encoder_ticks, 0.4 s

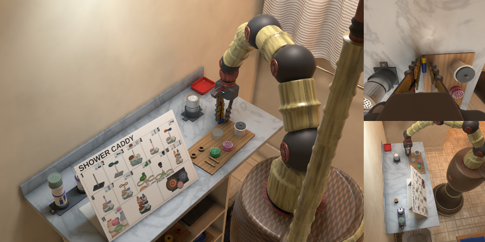R joints 50 44 43 57 4 38 50, 465 -490 34, 1 6 -100, -98 22 0, 24. Torso joints 412. Base. Camera -72 898 1370, 35 -65 -68, -88 -48 1
2612,2551,2538,2691,2097,2481,2613,24,412,0,0,2048

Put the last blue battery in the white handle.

2508,2441,2688,2713,1597,2357,3155,24,412,0,0,2048
